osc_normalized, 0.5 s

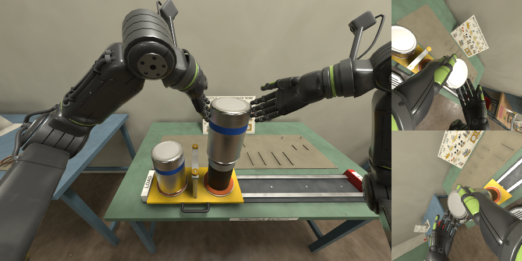R 449 -141 516, 25 96 -7, 65 -22 -73, 30, tips 56 104 74, 26 143 97, 4 154 101, -17 145 98, -40 123 85. L 449 -91 513, 24 -95 -19, -64 -30 71, 30, tips 55 -104 74, 27 -143 97, 4 -153 102, -18 -144 98, -40 -124 84. Base. Head 0 34. Camera 112 -1 622, 82 0 -57, 0 -100 0

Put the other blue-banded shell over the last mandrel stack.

[0.002, 0.004, -0.184, 0.000, 0.000, 0.000, 0.70, 0.000, 0.000, 0.000, 0.000, 0.000, 0.000, 0.002, -0.010, 0.004, 0.000, 0.000, 0.000, 0.000, 0.000, 0.000, -0.005, 0.009, -0.183, -0.007, -0.012, -0.003, 0.69, 0.000, 0.000, 0.000, 0.000, 0.000, 0.000, 0.002, 0.010, 0.005, -0.005, -0.015, -0.013, 0.000, 0.000, 0.000, 0.000, 0.000, 0.000, 0.000, 0.000]
